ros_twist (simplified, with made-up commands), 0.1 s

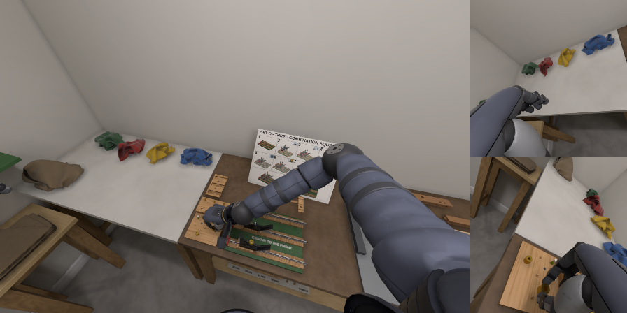R 454 -9 72, 5 5 -100, 65 76 7, 3, tips 15 33 124, 16 58 125, 6 44 66, -10 40 58, -21 39 54. L 372 370 479, 0 0 -100, -100 0 0, 96, tips 15 12 123, 21 -106 124, 4 -106 125, -13 -107 122, -28 -104 102. Base. Camera 131 -21 746, 72 -17 -68, -24 -97 0

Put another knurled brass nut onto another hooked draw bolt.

right_twist: {linear: {x: -0.020, y: -0.122, z: 0.078}, angular: {x: 0.02, y: 0.02, z: 1.10}}
right_gripper: {position: 0.000}
right_thumb: {thumb_x: 0.000, thumb_y: 0.000, thumb_z: 0.000}
right_index: {index_x: 0.000, index_y: 0.000, index_z: 0.000}
right_middle: {middle_x: 0.000, middle_y: 0.000, middle_z: 0.000}
right_ring: {ring_x: 0.000, ring_y: 0.000, ring_z: 0.000}
right_little: {little_x: -0.005, little_y: 0.010, little_z: -0.009}
left_twist: {linear: {x: 0.000, y: 0.000, z: 0.000}, angular: {x: 0.00, y: 0.00, z: 0.00}}
left_gripper: {position: 0.096}
left_thumb: {thumb_x: 0.000, thumb_y: 0.000, thumb_z: 0.000}
left_index: {index_x: 0.000, index_y: 0.000, index_z: 0.000}
left_middle: {middle_x: 0.000, middle_y: 0.000, middle_z: 0.000}
left_ring: {ring_x: 0.000, ring_y: 0.000, ring_z: 0.000}
left_little: {little_x: 0.000, little_y: 0.000, little_z: 0.000}
cmd_vel: {linear: {x: 0.000, y: 0.000}, angular: {z: 0.00}}
